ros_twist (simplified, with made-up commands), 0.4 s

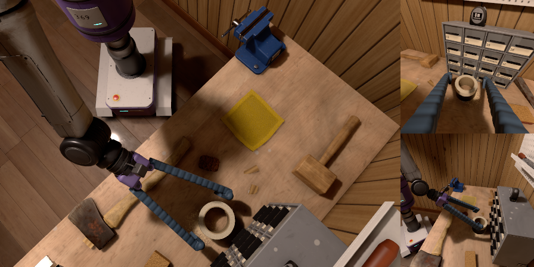R 899 473 117, 44 68 -58, 84 -54 0, 134. Camera 849 446 942, -24 0 -97, 1 100 -1

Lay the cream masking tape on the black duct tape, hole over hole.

twist: {linear: {x: -0.067, y: -0.105, z: 0.142}, angular: {x: 0.00, y: 0.00, z: 0.00}}
gripper: {position: 0.134}
